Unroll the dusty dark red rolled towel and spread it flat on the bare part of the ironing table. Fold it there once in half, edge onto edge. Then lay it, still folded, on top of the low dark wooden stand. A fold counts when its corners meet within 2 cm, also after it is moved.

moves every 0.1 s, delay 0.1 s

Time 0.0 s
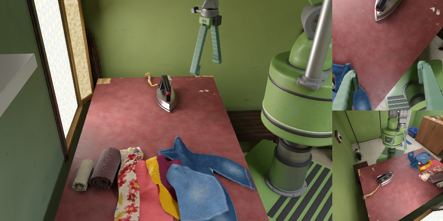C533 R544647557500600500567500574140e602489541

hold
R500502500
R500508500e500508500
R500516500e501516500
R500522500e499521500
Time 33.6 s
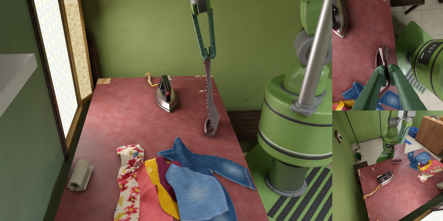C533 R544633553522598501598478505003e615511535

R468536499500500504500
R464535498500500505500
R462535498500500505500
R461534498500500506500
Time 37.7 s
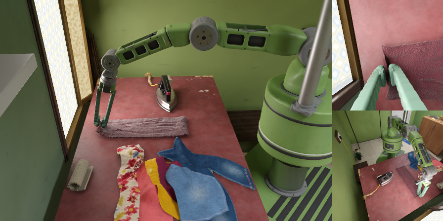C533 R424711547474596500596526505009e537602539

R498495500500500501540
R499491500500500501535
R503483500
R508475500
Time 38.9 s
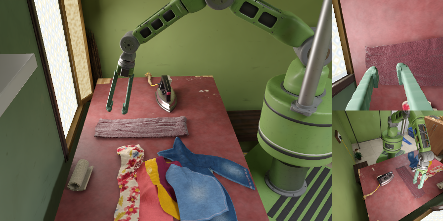C533 R447693548475597500597525505040e550562539

R555496503500500493500
R555496503500500493500
R555497502500500493500
R554497503500500493500
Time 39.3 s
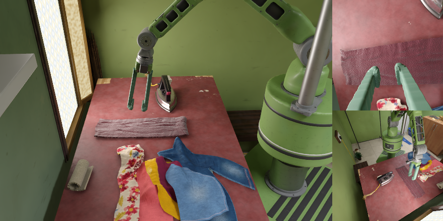C533 R474690549484599500599516505036e562545540

R554496503500500493500
R554496503500500493500
R552496502500500493500
R550496502500500493500
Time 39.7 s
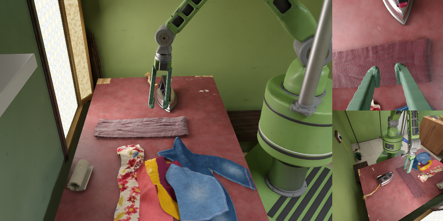C533 R498689550491600500599509505036e571535541

R546497503500500494500
R541497503500500495500
R530498502500500495500
R519499501
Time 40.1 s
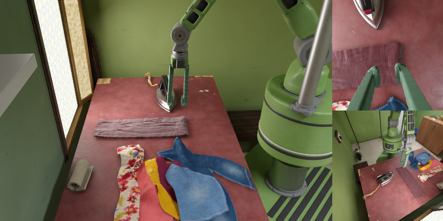C533 R515687551497600500600503505036e578530541

R509500500
hold
hold
hold
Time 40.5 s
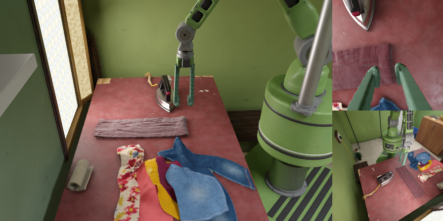C533 R520687551499600500600501505036e580528541

hold
R500504500
R500509501
R501516502
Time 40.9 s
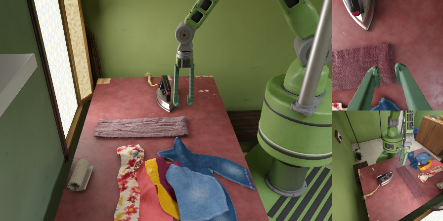C533 R520688551500600500600500505036e578529541

R502522502
R503529503
R503533504
R503531503
